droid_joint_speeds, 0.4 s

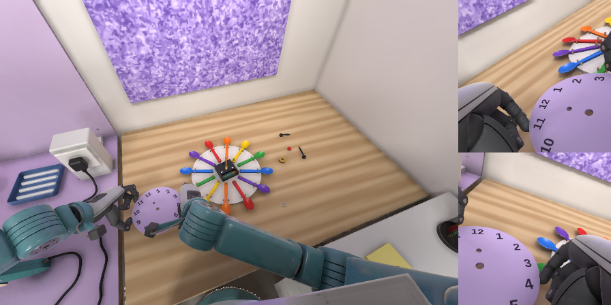R joints 22 2 -62 109 -14 -85 76, 377 83 47, 4 34 -94, 99 -13 0, 26, tips 16 18 107, 16 76 107, 6 44 74. L joints 21 65 -49 125 30 -43 63, 393 212 46, -4 -33 -94, -99 12 0, 26, tips 16 -18 106, 16 -75 107, 7 -44 74. Torso joints 329. Base. Head -9 51. Camera 135 -11 579, 62 -10 -78, -15 -99 0

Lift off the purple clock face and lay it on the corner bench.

[-0.06, 0.04, -0.08, -0.28, -0.09, 0.31, 0.16, 0.73, 0.000, 0.000, 0.000, 0.000, 0.000, 0.000, 0.000, 0.000, 0.000, -0.14, -0.13, -0.05, -0.27, -0.18, 0.23, -0.04, 0.73, 0.000, 0.000, 0.000, 0.000, 0.000, 0.000, 0.000, 0.000, 0.000, -0.001, 0.000, 0.000, 0.000, 0.00, 0.00]
